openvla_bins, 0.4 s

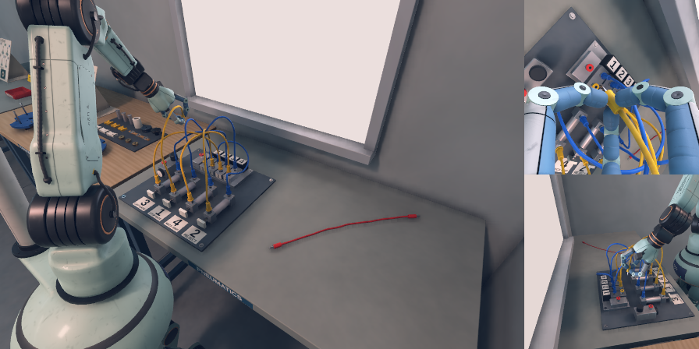R -295 -209 1040, 47 46 75, 87 -9 -49, 11, tips 0 -14 131, 12 6 132, -12 6 131. Base. Camera 693, -1 -80 -60

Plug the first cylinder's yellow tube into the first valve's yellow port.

142 163 146 86 114 98 0 128 128 128 128 128 128 128 128 128 128 128 128
